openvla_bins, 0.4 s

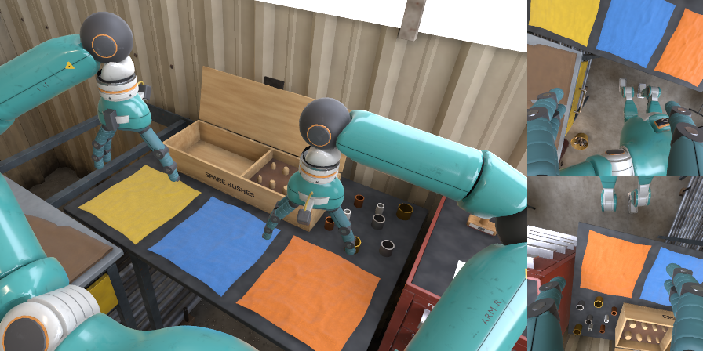R 80 111 678, -2 78 62, -96 -20 21, 126, tips 0 -75 146, 12 74 147, -12 74 147. L -234 -17 702, -2 78 62, 96 20 -21, 126, tips 0 75 145, 12 -74 147, -12 -74 147. Base. Camera 789, 2 -78 -62

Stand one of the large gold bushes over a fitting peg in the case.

128 128 128 128 128 128 255 128 128 128 128 128 128 128 128 128 128 128 128 128 128 128 255 128 128 128 128 128 128 128 128 128 174 175 124
